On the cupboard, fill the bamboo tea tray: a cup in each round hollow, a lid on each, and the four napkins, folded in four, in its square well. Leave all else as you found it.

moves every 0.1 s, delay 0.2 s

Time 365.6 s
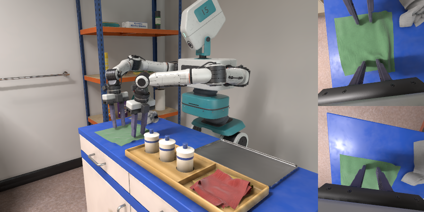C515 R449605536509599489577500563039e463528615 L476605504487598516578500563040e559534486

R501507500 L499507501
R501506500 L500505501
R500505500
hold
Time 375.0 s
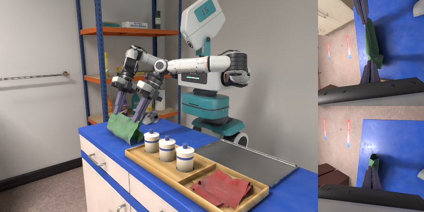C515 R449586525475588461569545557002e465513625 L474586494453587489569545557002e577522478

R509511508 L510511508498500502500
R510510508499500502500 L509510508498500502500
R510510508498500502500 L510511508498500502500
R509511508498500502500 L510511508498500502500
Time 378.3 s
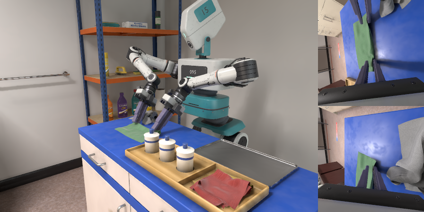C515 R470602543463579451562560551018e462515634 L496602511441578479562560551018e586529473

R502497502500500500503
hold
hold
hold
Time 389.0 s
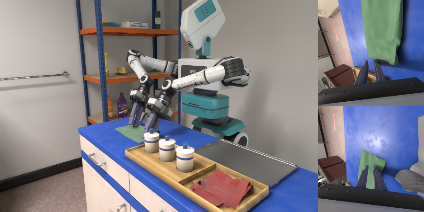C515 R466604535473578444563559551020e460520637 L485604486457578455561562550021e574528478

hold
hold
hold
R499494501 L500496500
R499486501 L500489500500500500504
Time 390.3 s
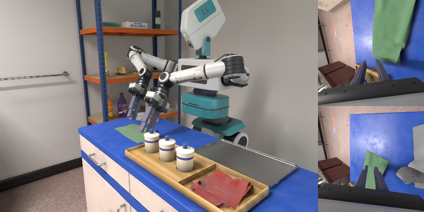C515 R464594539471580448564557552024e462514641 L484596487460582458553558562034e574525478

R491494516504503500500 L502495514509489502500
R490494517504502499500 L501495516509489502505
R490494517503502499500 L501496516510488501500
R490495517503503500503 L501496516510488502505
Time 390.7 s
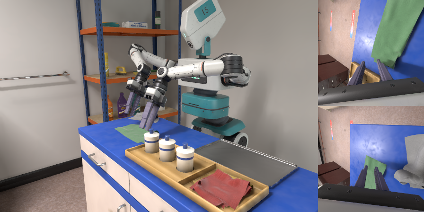C515 R461591545470583454567553552026e464511645 L485594492465586464539549578044e573525479

R491496516504503500500 L500497516510488502500
R491495515504503500504 L500497516509489502505
R491495514504503499500 L500498516509489502500e496498503
R493495513504503499500e504494505 L500499515509488502506
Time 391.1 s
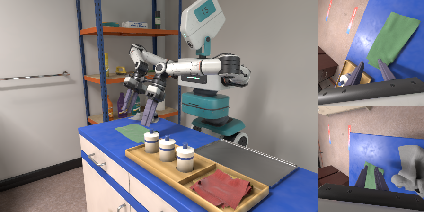C515 R457589552469586459569550552028e464510651 L485592499468590471522536591054e571525480

R494495512504502500500 L498500513508486501500
R494495510504501499500 L498501513507485500506
R494495510504501499500 L498502514506485500500
R495495510503501499503 L498502513506485500506
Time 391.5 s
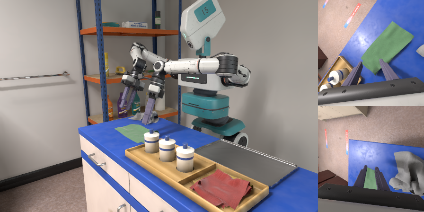C515 R453587558468588465572546552030e466508654 L485591505471593478503524597065e568525482

R496495510503501499500 L497503513506485499500
R495495509504501499504 L496504514506485499506
R496496509504501499500 L496505514506485500500
R497496508503501499500 L496505514506485500506
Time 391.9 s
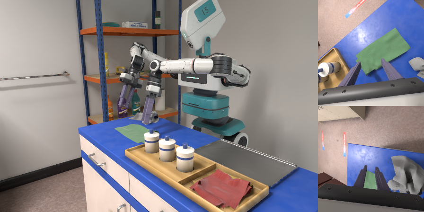C515 R451584562470590470573542553031e466508656 L484592511477595480480515597077e563525485

R496496508503501499500 L496505514506485500500
R496496508504501498500 L495506515506485500505
R497497508504501498500 L495507515506485499500
R497497507503501499503 L495507513506485499500
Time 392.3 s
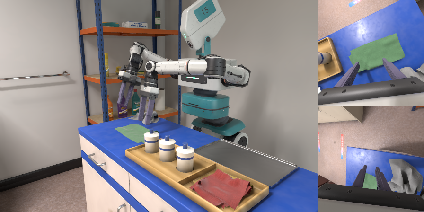C515 R449582566471592475575538554034e467507657 L482594518481597484458507591089e558527488

R498498504502501500500 L497505508504491500500
hold
L500500500
hold
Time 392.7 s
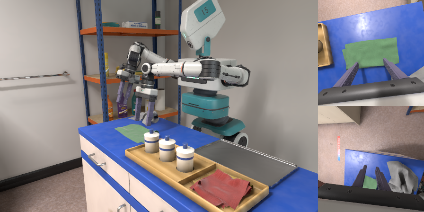C515 R448581569472594480576534555034e467507657 L480597523485598489442501581094e554529491

hold
hold
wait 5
L501505500
L501510501
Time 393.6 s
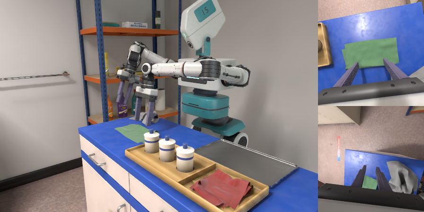C515 R448581569472594480576534555037e467507656 L480597523485598489441500581094e554529491

L501512501
L500511501
L500511501
L501510501
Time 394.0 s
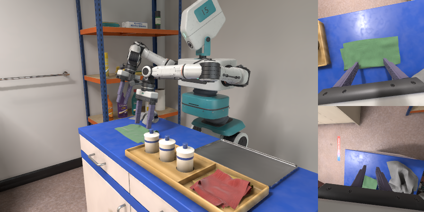C515 R448581569472594480576534555037e467507656 L480601523485598489441500581094e554531491

L501507501
hold
hold
hold
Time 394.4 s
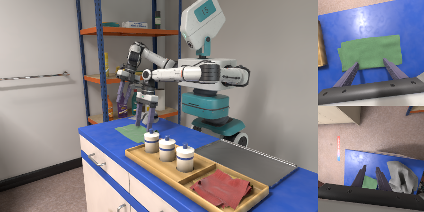C515 R448581569472594480576534555037e467507656 L481604524485598489441500581094e554533491

L499501500
L499505499
L499509499
L499509499
L499507499
L499506499
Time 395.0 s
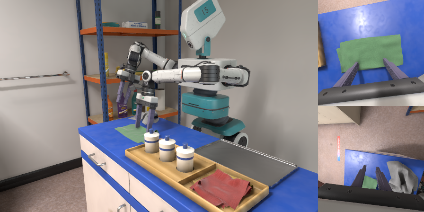C515 R448581569472594480576534555037e467507656 L480607523485598489441500581094e554534491

hold
L500505500
hold
hold
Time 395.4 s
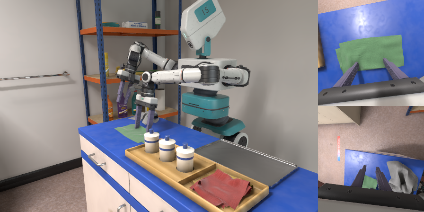C515 R448581569472594480576534555037e467507656 L480607523485598489441500581094e554534491

hold
R499500500
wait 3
L501504500500500500490
L501504500500500500490
L500505500500500500490
hold
L501504500500500499496
hold
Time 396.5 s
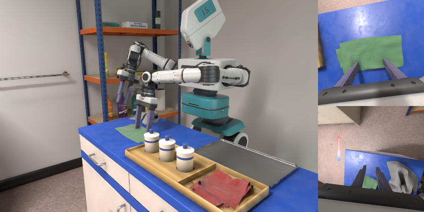C515 R448581569472594480576534555037e467507657 L480607523484598489441500581091e554534491

L501505500500500500496
hold
L501504500500500499490
L501504500500500499490
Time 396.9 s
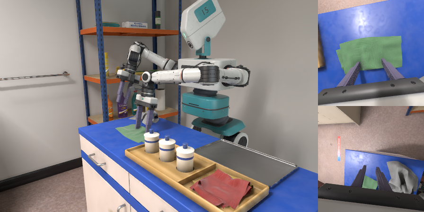C515 R448581569472594480576534555037e467507657 L480607523484598489441500581081e554534491

L501505499500500500496
hold
L501504500
hold
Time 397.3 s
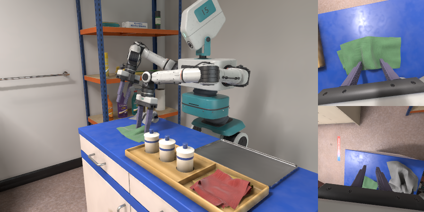C515 R448581569472594480576534555037e467507657 L480607523484598488441500581067e554534491

L501505499500500499490
L501505499500500499490
L501504500500500500496
hold
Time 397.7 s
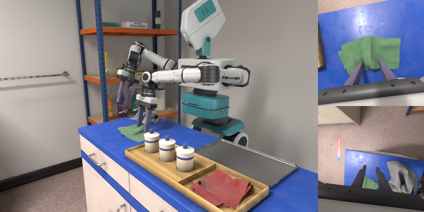C515 R448581569472594480576534555037e467507657 L480607523484598488441500581057e553534491

hold
L501505500
L501505500500500499490
L501504500501500499490
L501505500501500499496
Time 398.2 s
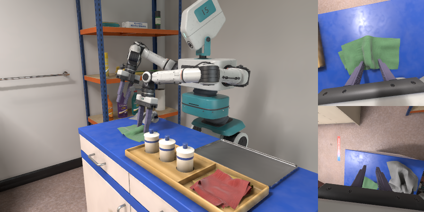C515 R448581569472594480576534555037e467507657 L480607523484598488441500581053e554534491

hold
hold
L501504500
L501504500500500500500
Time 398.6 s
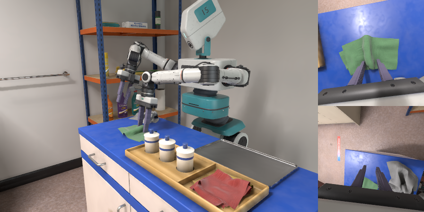C515 R448581569472594480576534555037e467507657 L480607523485598489441500581043e553534491

hold
L501505500500500500490
L500505500500500500490
L501504500500500499496
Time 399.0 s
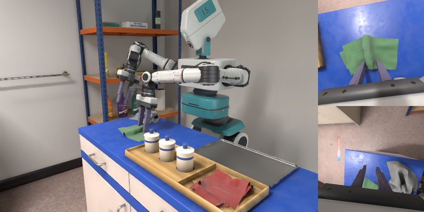C515 R448581569472594480576534555037e467507657 L480607523484598489441500581040e554534491

hold
hold
L501505500
L501505500500500500490
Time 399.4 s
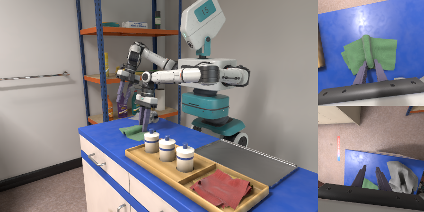C515 R448581569472594480576534555037e467507657 L480607523485598488441500581026e553534491

L501504500500500500490
L501504499500500499495
hold
L501505500
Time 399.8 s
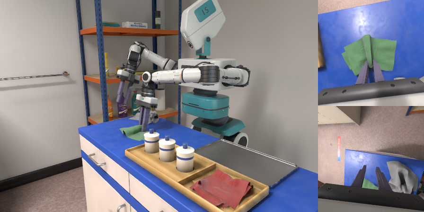C515 R448581569472594480576534555037e467507657 L480607523484598488441500581016e554534491

hold
hold
L501504500
L501504500500500500494
L501505500500500500494
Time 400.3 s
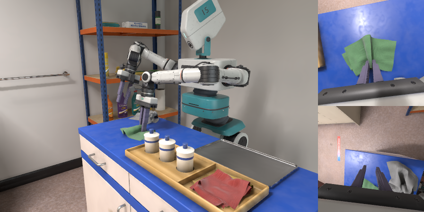C515 R448581569472594480576534555037e467507657 L480607523485598488441500581012e553534491

L501504499
hold
L501505499
hold
hold
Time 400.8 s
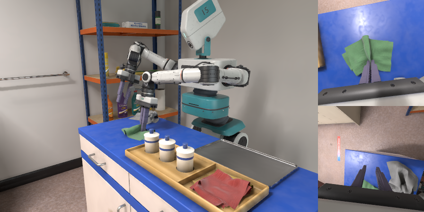C515 R448581569472594480576534555037e467507657 L480607523484598488441500581003e553534491

L501504499
hold
hold
L501505499
hold
hold
L501504499
hold
hold
L501505499
hold
hold
L501504499
hold
hold
L501505499
hold
hold
L501504499
hold
hold
L501505499
hold
hold
L501504499
hold
hold
L501505499
hold
hold
L501504499
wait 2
L501505499
hold
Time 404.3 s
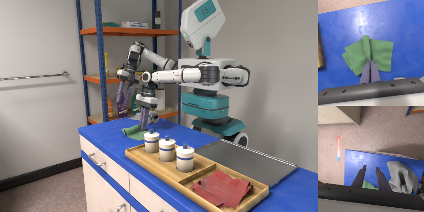C515 R448581569472594480576534555037e467507657 L480607523484598488441500581003e553534491

hold
L501504499
hold
hold
L501505499
hold
hold
L501504499
hold
hold
L501505499
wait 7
L500500500500500500508
L501499499500500499520
L501498499
L500496500500500500532
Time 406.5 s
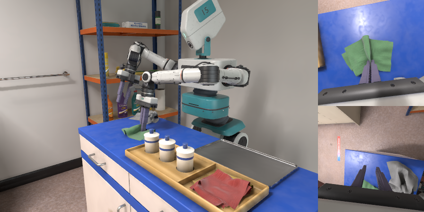C515 R448581569472594480576534555037e467507657 L480607523484598489441500581003e554534491

hold
L500498500
L499499499
L497499498501499500500
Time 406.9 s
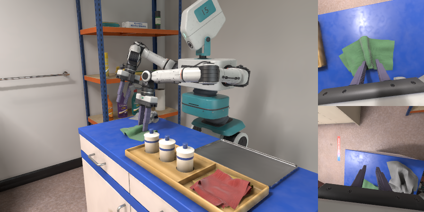C515 R448581569472594480576534555037e467507657 L480606523485598489441500581035e554534491

L495500496
L494500495500498500500
L492500494
L490501491500498500500
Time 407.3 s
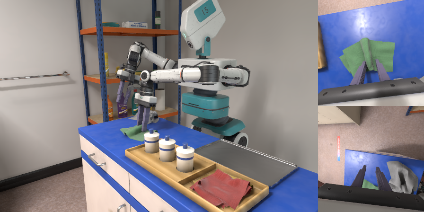C515 R448581569472594480576534555037e467507657 L478606522485598489440500580035e553534491

L489501490500498500500
L489501491
L493500495500499500500
hold
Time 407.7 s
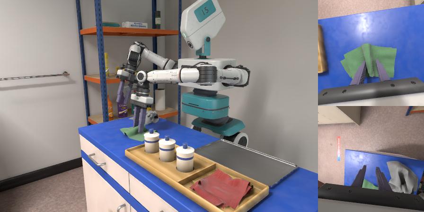C515 R448581569472594480576534555037e467507657 L474606518486598489438500578035e551535493

hold
hold
hold
hold
hold
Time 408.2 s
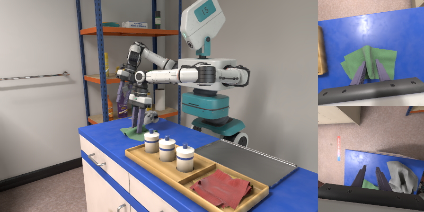C515 R448581569472594480576534555037e467507657 L473606517486598489437500578035e551535494

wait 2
L500500499500500500497
L500499497499500500493
L500498496
L500498497
hold
L500500499
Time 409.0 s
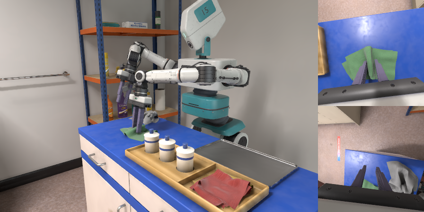C515 R448581569472594480576534555037e467507657 L473605516486598488437501578028e551535494

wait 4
L500500500500500500472
hold
hold
hold
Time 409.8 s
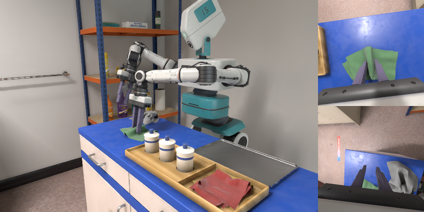C515 R448581569472594480576534555037e467507657 L473605516486598488437501578028e551534493

hold
hold
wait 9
L500494500
L500488500
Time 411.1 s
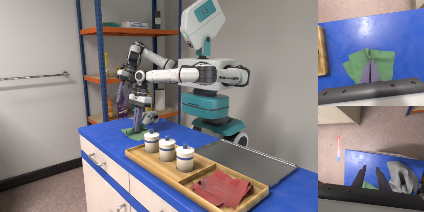C515 R448581569472594480576534555037e467507657 L473605516486598488437501578002e551534493

L500484500
L500483500
L500482500
L500482500
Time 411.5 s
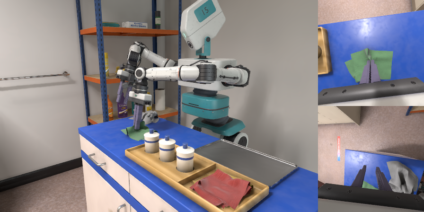C515 R448581569472594480576534555037e467507657 L473601516486598488437501578002e551532494

L500482500
L500482500500500501500
L501481499500499501500
L503480498500498501500
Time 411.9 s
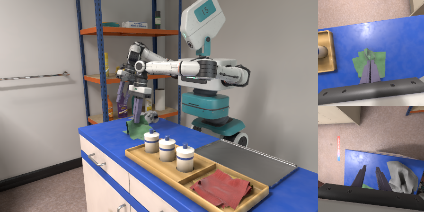C515 R448581569472594480576534555037e467507657 L473593516485598488437500578002e552529494

L505479496499497501500
L507479495499497501500
L508478494
L510478492499498500500
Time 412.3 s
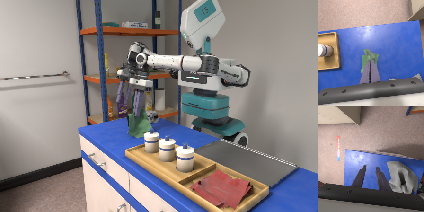C515 R448581569472594480576534555037e467507657 L474584515484598487435500576002e553524494

L511477491499497500500
L511478492499497500500
L507487495500498500500
L503496498
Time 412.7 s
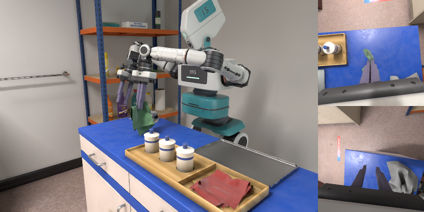C515 R448581569472594480576534555037e467507657 L478574512484597485433500574002e557520492

L500500500500500500500
hold
hold
hold
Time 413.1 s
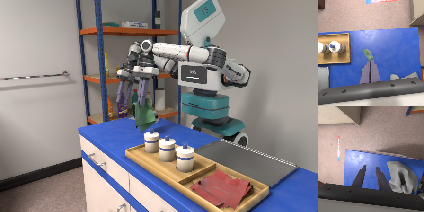C515 R448581569472594480576534555037e467507657 L480571510484597485431500573002e559518491

hold
hold
hold
hold
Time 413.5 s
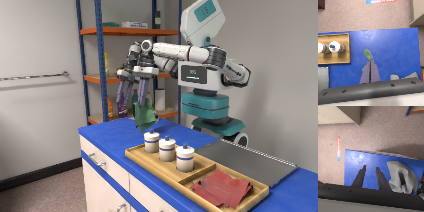C515 R448581569472594480576534555037e467507657 L480571510484597485431500573002e559518491

hold
hold
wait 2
R504495498496499496500 L505495500500507500500
R509490496491498493497 L511490500500514500500
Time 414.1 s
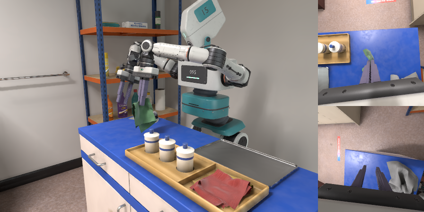C515 R448581569472594480576534555037e467507657 L480571510484597485431500573002e559518491

R510489496489498492500 L513488501500517500500
R511490495489498491500 L512488501500517500500
R511490494490498491500 L512489501500517500500
R511490494490498491500 L512489501500517500500
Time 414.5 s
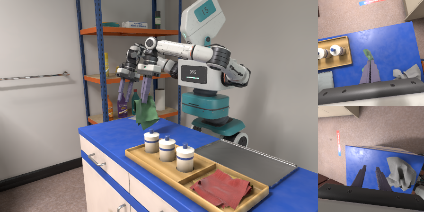C515 R451578568480593470578534553037e467510663 L484567511481597487445500583002e563517488

R511490493490498491500 L512489501500517500500
R511491493490498491500 L511489502500517499500
R512491492489498491500 L512490502500517499500
R513492492489498491497 L512490501500517500500
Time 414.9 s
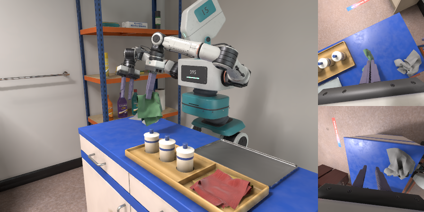C515 R456574565494589455581531550034e467516670 L489562511478597493468500595002e569517484

R513491492489498492500 L511490502501517500500
R513492492490498492496 L510490502501517499500
R513493491490498491500 L510491502500517499500
R513493491490498490500e501509507 L511491502500516500500
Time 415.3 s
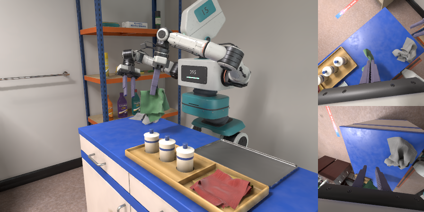C515 R461570562505582443583529548034e467521675 L493559512477597498491500600002e573517482

R513493491489498490500e501510507 L511491502500516500500
R514493490489497489500e500512507 L510491503500516500500
R514493489489497488500 L509491503500516500500
R514493488489497488497 L510492503500517500500
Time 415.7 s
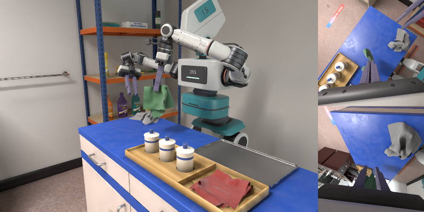C515 R467566557519569430585524546030e468526679 L499554513478597505519500598002e576518480

R516494488489497489500 L510492503500517500500
R516494488489497489496 L509492503500516499500
R516494488489497488500 L509491503500516499500e503497500
R516494487489497488500 L509492503500516500500e506493500
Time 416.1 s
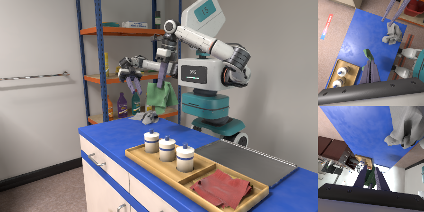C515 R474564552533552421587516547030e467532679 L503550514479597510543500590002e578518479

R517495486489497488500 L509492503500516500500e507494500
R518495486489498488497 L509492503500516500500e505493501
R517495486489498488500 L508492503500516500500e505491502
R518495486488497489500 L509493504500516500500e505491502
